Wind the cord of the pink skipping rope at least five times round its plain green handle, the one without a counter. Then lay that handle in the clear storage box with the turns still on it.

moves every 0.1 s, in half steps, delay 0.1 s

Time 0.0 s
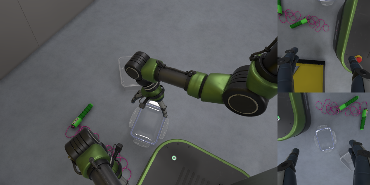C557 R528694358500600500413500549126t500425646i512574647m488574647e581607324 L491696288500600500587500452126t500575645i512426647m488426647e524606233

hold
R500498500
Rt500502500i500498500m500498500 L500498502502500500500t500497500i500503500m500503500
R486494494502506504500t500511500i500489500m500489500 L494484518520510498500t500489500i500511500m500511500
R468488486506514510500t500512500i500488500m500488500 L488468540542524496500t500488500i500512500m500512500
R452484480508522516500t500511499i500489499m500489499 L482452560562536494500t500489500i500511500m500511500
R444482478508526518500t500510499i500490499m500490499 L480440568572542496500t500489500i500511500m500511500
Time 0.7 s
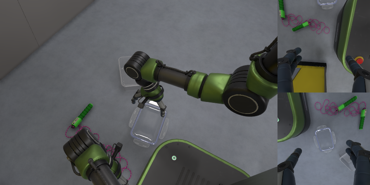C557 R524692357497600502415496553106t500437646i512561647m488561647e581607324 L490692294503599516583507444107t500563646i512439647m488439647e525606231

R440480478508528518500t500511500i500489500m500489500 L480432568576546498500t500489500i500511500m500511500
R440482478506528516500t500512500i500488500m500488500 L478426566578546502500t500489500i500511500m500511500
R440480476504530516500t500512500i500488500m500488500 L478422558576548506500t500489500i500511500m500511500
R440482476502530516500t500512500i500488500m500488500 L478418554576548512500t500489500i500511500m500511500
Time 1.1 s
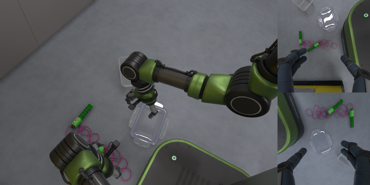C557 R515690354489599507425486565079t500451645i512547647m488547647e581607324 L487681305512584553567532433080t500549646i512452647m488452647e527607228

R438482476502530516500t500512500i500489500m500489500 L480414548574550516500t500489500i500511500m500511500
R438482478500530516500t500506500i500495500m500495500 L480410542572550522500t500489500i500511500m500511500
R438482478500532516500t500501500 L482408536570550526500t500495499i500504499m500504499
R440480478498532514500t500505500i500496500m500496500 L482408528568550530500i500501500m500501500
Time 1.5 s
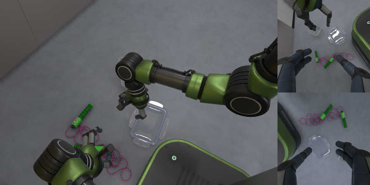C557 R506687351483598510437481575060t500461645i512538647m488538647e580607324 L484669312521563574548560436058t500538646i512463647m488463647e528607227

R440480478496532512500t500513498i500490499m500490499 L482408522566550536500t500495499i500504499m500504499
R442482478494532512500t500502500i500498500m500498500 L482410516564550540500t500487498i500510499m500510499
R442482480492532512500t500497500 L484412510562550544500t500498500i500501500m500501500
R442482478492532510500 L484414506560550546500t500503501i500499501m500499501
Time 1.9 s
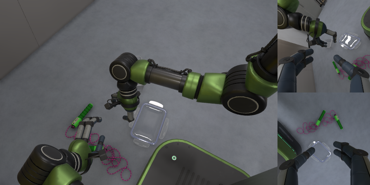C557 R496685348479597512452479585049t500467645i512533646m488533646e578607325 L481654316534540585518586453043t500529644i512469646m488469646e529607227

R442482480490532510500 L484414500558548550500
R442482480490532508500 L484418496556546554500
R444484480488532508500 L486422492552544558500
R442482480486530508500 L486428490548544562500
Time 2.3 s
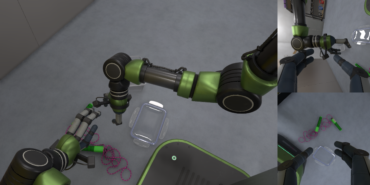C557 R487682344476596512469481593055t500463645i512535647m488535647e574606326 L479640316548524584484597482051t500535646i512466647m488466647e528607227

R444482480486530506500 L484432486546542566500
R444482480484530506500 L482436484544540568500
R444482482484530504500 L480440482540538570500
R446484482482530504500 L478442482536538574500
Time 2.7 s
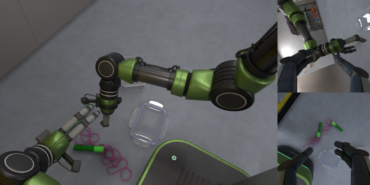C557 R477679341475596508487489599055t500463645i512536647m488536647e569606327 L476629314560523577447583516052t500535646i512466647m488466647e528607227

R444484482482530504500 L476446482534536576500
R446484482482528504500 L474450482530532576500
R460486486486522502500 L480462486524524560500
R476490492
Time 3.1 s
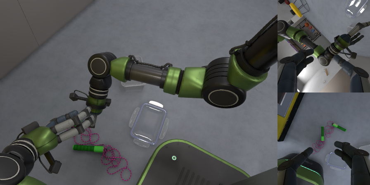C557 R469677338474597503501497600055t500463645i512536647m488536647e564605329 L473622311562534571426556537052t500535646i512466647m488466647e528607227

hold
L500496498
hold
hold
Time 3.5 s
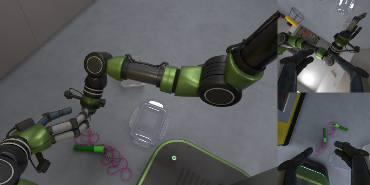C557 R467676338474597502505499600055t500463645i512536647m488536647e563605329 L472620311561537570422546543052t500535646i512466647m488466647e528607227

hold
hold
L502498498
L504498498
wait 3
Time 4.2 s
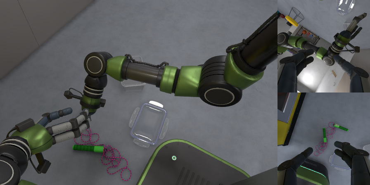C557 R467676338474597502505499600055t500463645i512536647m488536647e563605329 L472620311561537570422546543052t500535646i512466647m488466647e528607227

hold
R500502500 L500502500
R500508500e498508500 L500508500e498510502
R500516500e498518500 L500516500e498518502
R502526500e500530500 L502526500e498530500
R502536500e500540500 L502536500e498540500
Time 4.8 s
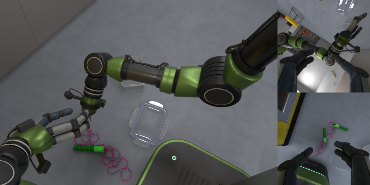C557 R467678338474597502505499600055t500463645i512536647m488536647e563607329 L472621311561537570422546543052t500535646i512466647m488466647e528609227

R502546498e500548500 L502546500e498548500
R500556498e498554500 L502556500e500554500
R500564498e496556502 L502564500e500556500
R500568500e496556502 L502568500e500558500
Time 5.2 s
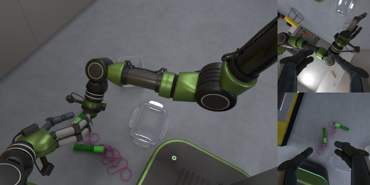C557 R467687338474597502505499600055t500463645i512536647m488536647e563614329 L472630311561537570422546543052t500535646i512466647m488466647e528617227

R500566500e496556502 L500566498e500558500
R502560500e498558502 L500562498e500558500
R502558500e500558500 L500558498e498558500
R502556500e500558500 L502556500e498558500
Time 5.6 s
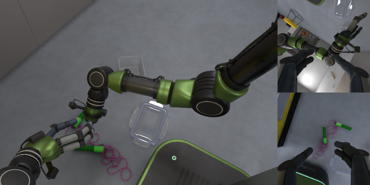C557 R467696338474597502505499600055t500463645i512536647m488536647e563623329 L472639311561537570422546543052t500535646i512466647m488466647e528626227

R502554500e500558500 L502554500e498558500
R500556500e498558500 L502556500e498558500
R500558500e498558500 L500558500e498558500
R500558500e498558500 L500556500e498558500
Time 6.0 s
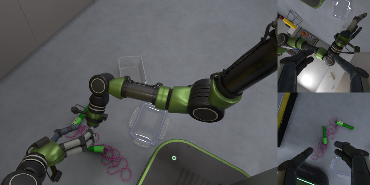C557 R467706338474597502505499600055t500463645i512536647m488536647e563632329 L472650311561537570422546543052t500535646i512466647m488466647e528635227

R500554500e500558500 L500554500e498558500
R500556500e500558500 L502556500e500558500
R502556500e500558500 L502556500e500558500
R502556500e500558500 L502556500e500558500
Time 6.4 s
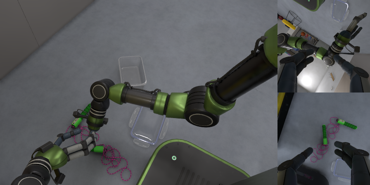C557 R467715338474597502505499600055t500463645i512536647m488536647e563641329 L472658311561537570422546543052t500535646i512466647m488466647e528644227

R502558500e498558500 L500558500e498558500
R500556500e498558500 L500556500e498558500
R500556500e498558500 L500556500e498558500
R500556500e498558500 L502556498e500558500
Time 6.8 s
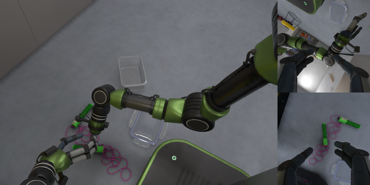C557 R467723338474597502505499600055t500463645i512536647m488536647e563650329 L472666311561537570422546543052t500535646i512466647m488466647e528653227

R500554500e500558500 L502556498e500558500
R500556500e500558500 L502558498e500558500
R500558500e500558500 L500558500e498558500
R500558500e498558500 L500558500e498558500
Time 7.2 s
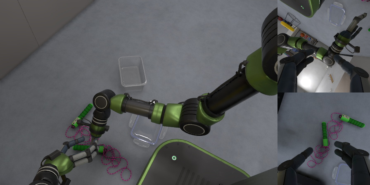C557 R467733338474597502505499600055t500463645i512536647m488536647e563659329 L472677310561537570422546543052t500535646i512466647m488466647e528662227

R500558500e500558500 L500558500e498558500
R500556500e500558500 L502556500e498558500
R502556500e500558500 L502556500e500558500
R502556500e500558500 L502556500e500558500
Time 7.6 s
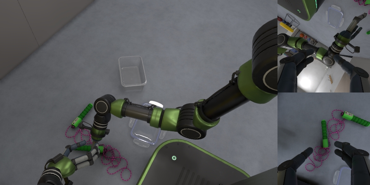C557 R467741338474597502505499600055t500463645i512536647m488536647e563669329 L472685311561537570422546543052t500535646i512466647m488466647e528671227

R502556500e500558500 L500556500e498558500
R500556500e500558500 L500556500e498558500
R500556500e500558500 L500556500e498558500
R500556500e500558500 L500556500e498558500
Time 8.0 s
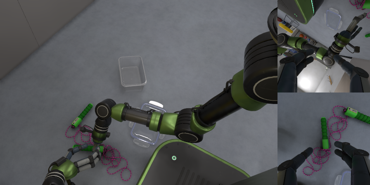C557 R467750338474597502505499600055t500463645i512536647m488536647e563678329 L472693311561537570422546543052t500535646i512466647m488466647e528680227

R500552500e500558500 L500552500e498558500
R500544500e502558500 L500546500e498558502
R500536498e502550500 L502536500e498548502
R500526498e502536500 L502526500e498536500
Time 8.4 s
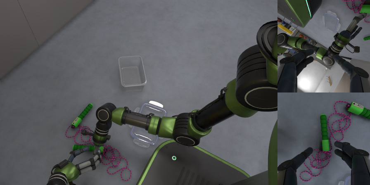C557 R467758338474597502505499600055t500463645i512536647m488536647e563687329 L472702311561537570422546543052t500535646i512466647m488466647e528689227

hold
hold
hold
hold
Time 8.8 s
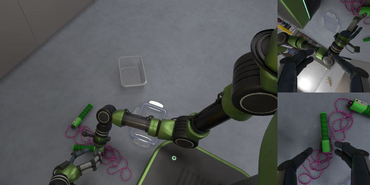C557 R467761338474597502505499600055t500463645i512536647m488536647e563689329 L472704311561537570422546543052t500535646i512466647m488466647e528691227

R506542508498500500500t500505500i500495500m500495500
R508580514
R510602514t500505500i500495500m500495500
R508598508i500498500m500498500
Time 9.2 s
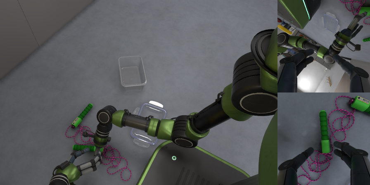C557 R468770339474597501505500600047t500468645i512531647m488531647e561688330 L472704311561537570422546543052t500535646i512466647m488466647e528691227

R504578502t500508499i500494499m500494499
R502560500t500502500i500498500m500498500
R500536500t500499500i500499500m500499500
R502518500i500502501m500502501
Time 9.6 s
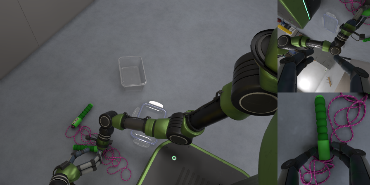C557 R469781339474597501505500600040t500471645i512528646m488528646e556687332 L472704311561537570422546543052t500535646i512466647m488466647e528691227

Ri500501500m500501500
Rt500504500i500496500m500497500
Ri500495500m500496501
Ri500495500
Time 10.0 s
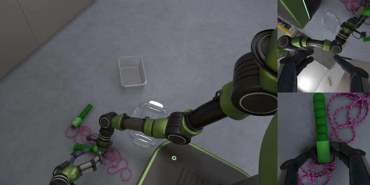C557 R469781340474597501505500600039t500471645i512527647m488528646e556687332 L472704311561537570422546543052t500535646i512466647m488466647e528691227

Rt500504501i500495500
Rt500504500i500495500m500495500
Rt500504500i500495500
Rt500501500i500499500m500499500
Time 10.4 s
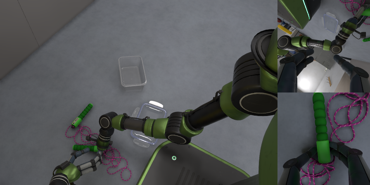C557 R469781340474597502505500600032t500476646i512522647m488527646e556687332 L472704311561537570422546543052t500535646i512466647m488466647e528691227

Rt500510497i500492497m500492498
Rt500520492i500484494m500484495
Rt500525489i500479492m500479494
hold
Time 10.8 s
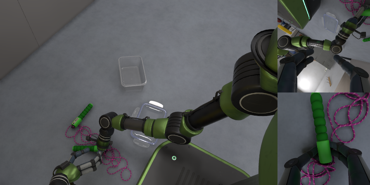C557 R469781340474597502505500600027t500479644i512522647m488524645e556687332 L472704311561537570422546543052t500535646i512466647m488466647e528691227

hold
R502484498
R502462498
R500426500500500502500
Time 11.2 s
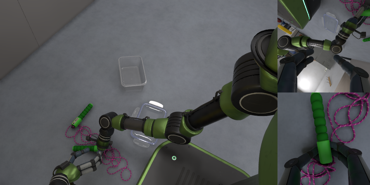C557 R469781339474597501505500600026t500480644i512522647m488524646e557687332 L472704311561537570422546543052t500535646i512466647m488466647e528691227

R500398504502498506500
R502380514512490520500
R504376522522480534500 L500500498
R508378530534472546500
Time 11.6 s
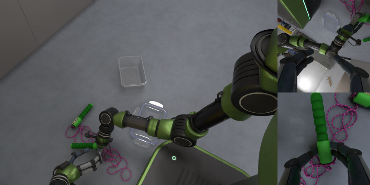C557 R469763341467594504501496600026t500480644i512522647m488523646e567690329 L472704311561537570422546543052t500535646i512466647m488466647e528691227

R512382534540466552500 L500492502
R516382532546464556500 L500452522
R520378528548462556500 L498418546502500500500
R524370524552464554500 L500436574
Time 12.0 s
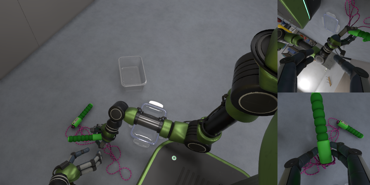C557 R470744346440578515487472595026t500480644i512522647m488523646e582691323 L472699313561537570422546543052t500535646i512466647m488466647e526691228

R530364522554464552500 L504488590502502500500
R534360516556464548500 L508562582
R540356512558464546500 L510616564
R544352506560466544500 L510648544500498500500
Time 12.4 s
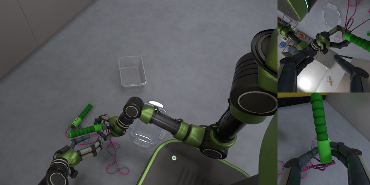C557 R474725349420557520482446582026t500480644i512522647m488523646e595690317 L472700325562537570423546544052t500535646i512466647m488466647e521691231

R548350502562466542500 L510664534
R552350498564468538500 L510670526498498502500
R552358496560470534500 L512664522498498502500
R538396496544478524500 L508622512
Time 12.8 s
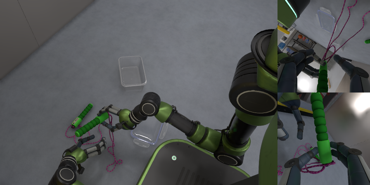C557 R481702350407531518484419556026t500480644i512522647m488523646e606687311 L474725331562536570423547544052t500535646i512466647m488466647e521691232

R522440496526488514500 L506572506
L502530502498498502500
hold
hold
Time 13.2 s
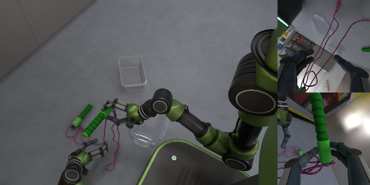C557 R484691349403521515487410541026t500480644i512522647m488523646e609686309 L475737332561537570423546543052t500535646i512466647m488466647e521691233

R502498500
hold
hold
L500498498
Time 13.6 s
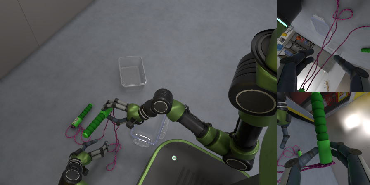C557 R484691349403521515487410541026t500480644i512522647m488523646e609686309 L475737332561538570422546543052t500535646i512466647m488466647e521691233

hold
hold
hold
hold
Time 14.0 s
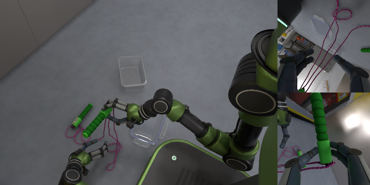C557 R484691349403521515487410541026t500480644i512522647m488523646e609686309 L475737332561538570422546543052t500535646i512466647m488466647e521691233

hold
hold
hold
hold
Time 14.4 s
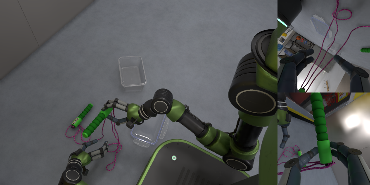C557 R484691349403521515487410541026t500480644i512522647m488523646e609686309 L475737332561538570422546543052t500535646i512466647m488466647e521691233

hold
hold
hold
hold
